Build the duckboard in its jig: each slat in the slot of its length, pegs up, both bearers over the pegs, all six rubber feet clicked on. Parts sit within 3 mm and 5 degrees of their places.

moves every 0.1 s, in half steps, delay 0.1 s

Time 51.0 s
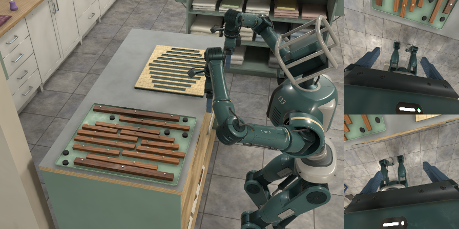C538 R561742653499600500522500598110e604722703 L534744574501600500522500598110e546722507

hold
R500496500 L500496500
R500484500e500486500 L500484500e500486500
R500470500e500470500 L500470500e500470500
R500458500e500460500 L500458500e500458500
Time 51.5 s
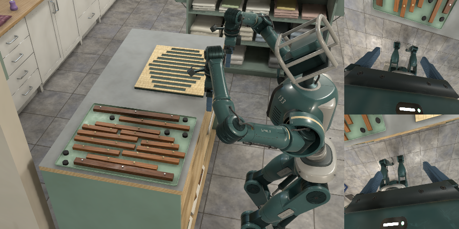C538 R561738653499600500522500598110e604718703 L534740574501600500522500598110e546719507

R500450500e499454498 L500450500e501454502
R500450500e499454498 L500450500e501454502
R500456500e500458500 L500456500e500458500
R500460500e500458500 L500458500e500458500
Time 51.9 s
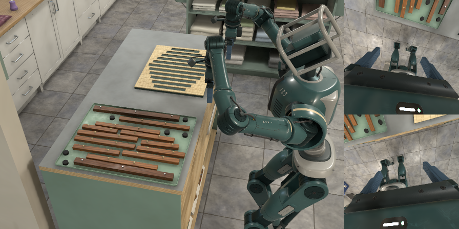C538 R561727653499600500522500598110e603709703 L534730574501600500522500598110e546709508

R500460500e500458500 L500460500e500458500
R500458500e500458500 L500460500e500458500
R500458500e500458500 L500460500e500460500
R500460500e500460500 L500460500e500460500
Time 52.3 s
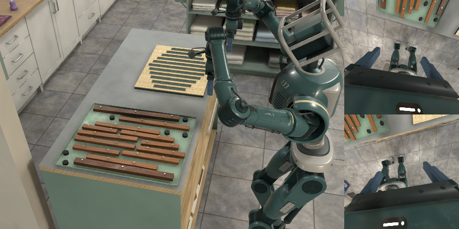C538 R561718653499600500522500598110e603699703 L534721574501600500522500598110e546700508

R500462500e500462500 L500462500e500460500
R500466500e501462502 L500466500e499462498
R500478500e501468504 L500476500e499470496
hold
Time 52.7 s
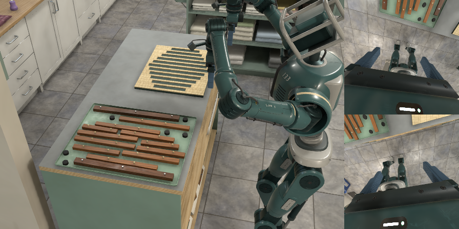C538 R561711653499600500522500598110e604691703 L534714574500600500522500598110e546692507

R500498500
hold
hold
hold
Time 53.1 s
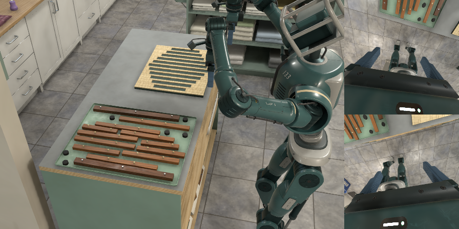C538 R561711653499600500522500598110e604691703 L534714574501600500522500598110e546691507

B500500501
B503499507
B507498518
B511496530
B515495541
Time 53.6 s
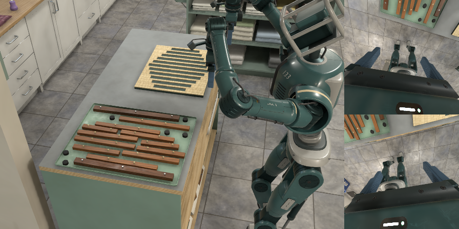C538 R557711651499600500518500598110e595691703 L533713571500600500518500598110e548691504

B520494551
B523494560
B526493568
B527492573
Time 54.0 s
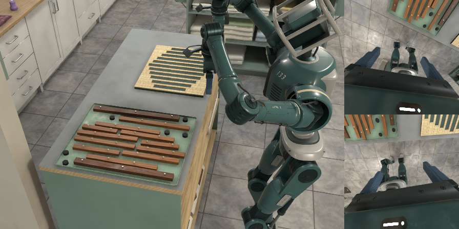C538 R538711641499600500502500600110e566691698 L528713558500600500502500600110e554691494

B529492576
B529492576
B529492577
B528493575
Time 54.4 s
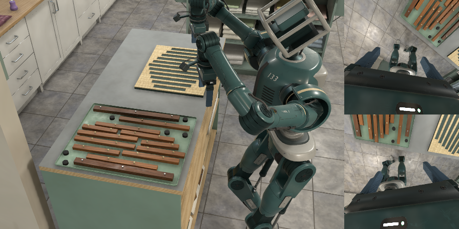C538 R516711622500600500479500598110e529691683 L525713539501600500479500598110e565691482

B527493570
B524493564
B521494556
B517495546
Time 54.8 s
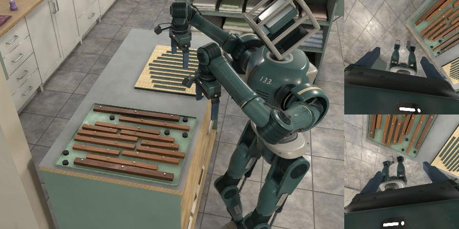C538 R499711600500600500459500591110e501691664 L525714521501600500459500591110e576691474

B513496535
R502500501 B509497524
B505499512
hold
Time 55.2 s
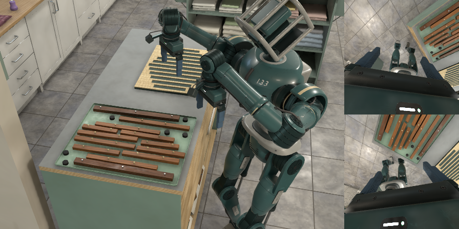C538 R494711589500600500451500587110e491691655 L527714513501600500451500587110e581691472

hold
hold
hold
hold
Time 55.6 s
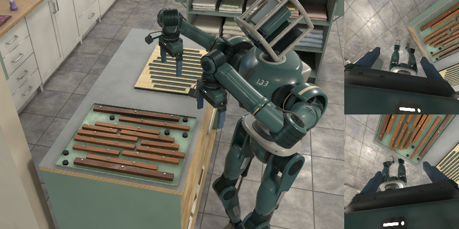C538 R494711589500600499451500587110e492691656 L527713513500600500451500587110e581691472

hold
hold
E497500
E478503
E448508
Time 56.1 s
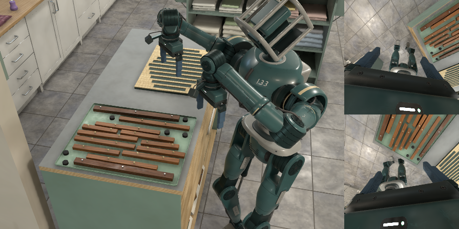C538 R494711589500600499451500587110e492691656 L527713513501600500451500587110e581691472

E416512
E397515
E398515
E420512
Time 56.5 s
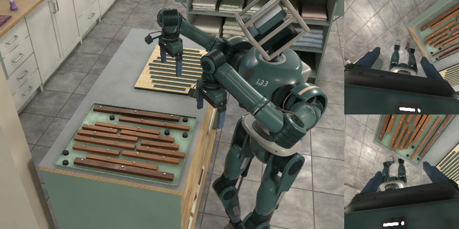C538 R494711589500600499451500587110e492691656 L527713513501600500451500587110e581691472

hold
hold
hold
hold
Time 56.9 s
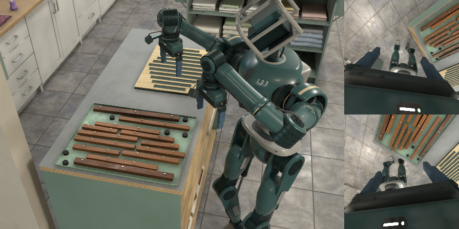C538 R494711589500600499451500587110e492691656 L527713513501600500451500587110e581691472

hold
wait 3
R502502498500500498500
R507504493497502493500
R512506488493504487500
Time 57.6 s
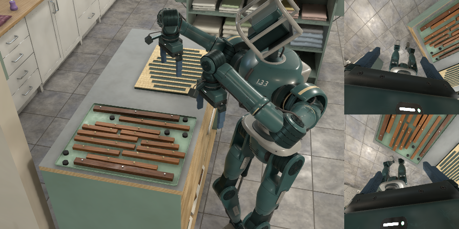C538 R494712589502600498451502587110e491692655 L527713513501600500451500587110e581691472

R515508483491506483500
R522510477490508478500e499506504
R527510472486510470500
R532506467483514465500
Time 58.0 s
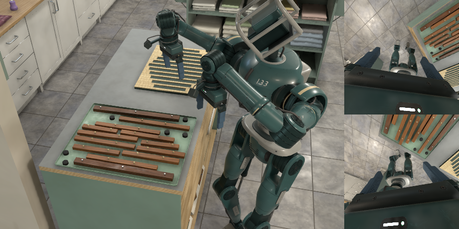C538 R499713584519598490458517589110e491694656 L527713513500600500451500587110e581691472

R533502461483518456500e495518507
R534496457482520450500
R536486452481526445500
R531474449482530438500e493526507
